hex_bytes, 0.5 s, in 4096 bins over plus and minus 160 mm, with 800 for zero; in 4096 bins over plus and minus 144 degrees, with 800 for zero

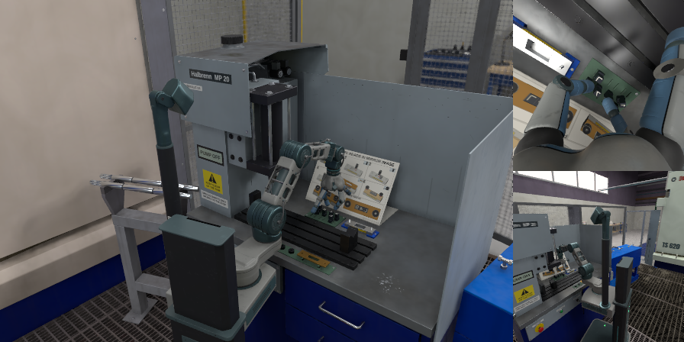R 311 949 1675, -1 100 0, -64 -1 77, 28, tips 0 -24 157, 124 0 138, 0 23 157, -124 0 138. Base. Camera 1034, -2 42 91, 100 4 0

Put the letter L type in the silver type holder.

80F7C98A67FF80079AD26800800800800800800800800800800800800800800800
